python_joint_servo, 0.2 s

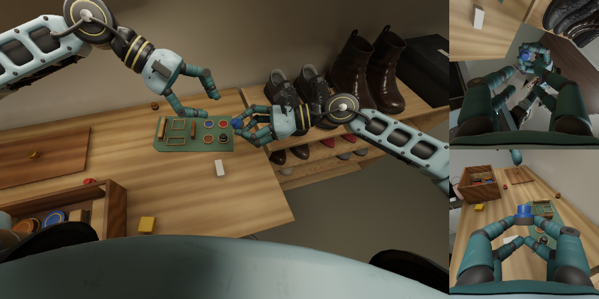R joints 52 59 -65 119 -61 42 -146, 404 -19 974, 0 91 -42, 100 0 0, 24, tips 19 -20 130, 19 20 131, -19 7 126, -19 -7 126. L joints 89 63 -79 117 -50 62 1, 399 69 1070, -10 -77 -63, 71 -50 50, 30, tips 19 23 131, 19 -23 131, -19 -23 131, -19 23 131. Torso joints 671. Base. Camera 120 5 1354, 50 4 -87, 8 -100 0
right.servo_j([0.916, 1.021, -1.139, 2.075, -1.071, 0.735, -2.554])
right.gripper.move(0.024)
right.move_thumb(0.019, -0.020, 0.130)
right.move_index(0.019, 0.020, 0.131)
right.move_middle(-0.019, 0.007, 0.126)
right.move_ring(-0.019, -0.007, 0.126)
left.servo_j([1.547, 1.093, -1.380, 2.042, -0.868, 1.088, 0.011])
left.gripper.move(0.030)
left.move_thumb(0.019, 0.023, 0.131)
left.move_index(0.019, -0.023, 0.131)
left.move_middle(-0.019, -0.023, 0.131)
left.move_ring(-0.019, 0.023, 0.131)
torso.move(0.671)
base.move(0.000, 0.000, 0.000)

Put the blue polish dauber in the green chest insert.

right.servo_j([0.916, 1.021, -1.139, 2.076, -1.071, 0.735, -2.553])
right.gripper.move(0.009)
right.move_thumb(0.019, -0.008, 0.127)
right.move_index(0.019, 0.002, 0.125)
right.move_middle(-0.019, 0.004, 0.125)
right.move_ring(-0.019, -0.004, 0.125)
left.servo_j([1.546, 1.094, -1.380, 2.042, -0.867, 1.087, 0.010])
left.move_index(0.019, -0.024, 0.132)
left.move_ring(-0.019, 0.024, 0.132)
